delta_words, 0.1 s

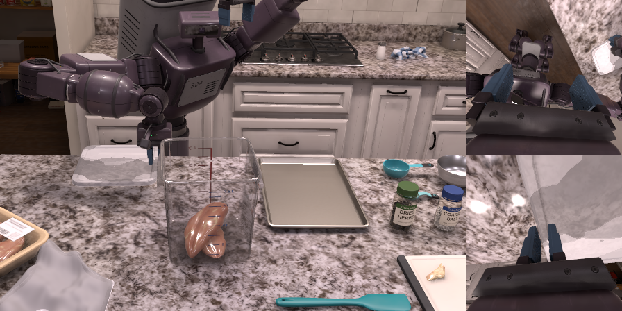R -200 694 1336, 0 100 1, -100 0 -7, 16. L 21 348 1606, 0 100 0, -68 0 -74, 94. Camera 782, 1 45 89, 100 -3 0

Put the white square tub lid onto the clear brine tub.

R right 4 up 33 near 3 ccw 7 close 7 L right 0
